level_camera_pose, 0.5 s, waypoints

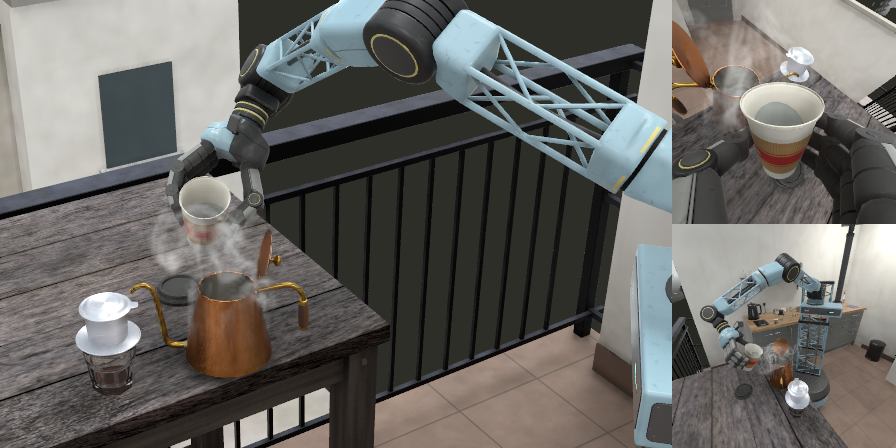R -204 890 1623, -36 62 -70, -93 -23 28, 62, tips 0 -48 176, 30 39 178, 0 37 178, -30 35 178. Camera 2062, 1 49 87, 100 -2 0
R449723656464562430407477528062t500500500i500500500m500500500r500500500

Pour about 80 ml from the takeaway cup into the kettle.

R454722639487574435402479496047t500508499i500495499m500495499r500498500
